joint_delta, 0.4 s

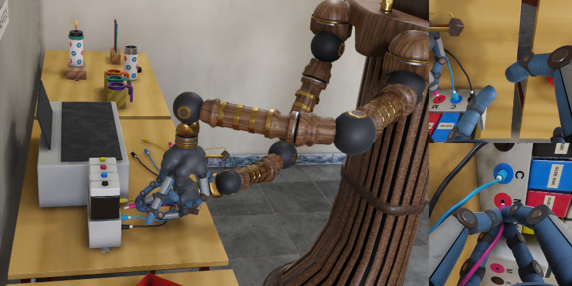R joints -33 27 -7 77 -58 -52 106, 871 133 61, 97 -8 -24, 11 -72 69, 0, tips 0 -8 178, 13 0 179, -1 12 179, -8 1 180. L joints 44 89 -89 78 89 -90 -17, 803 321 169, 0 -1 -100, -63 78 0, 25, tips 0 22 162, 146 0 158, 0 -22 163, -145 0 158. Torso joints 341. Base. Camera 1213 1594 959, -33 -85 -41, -94 32 9

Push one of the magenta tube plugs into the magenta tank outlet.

R498511501478486494520500t500508495i487500493m501487492r514499491 L500500500500500500500501t500500500i499500500m500500500r500500500 B500500500
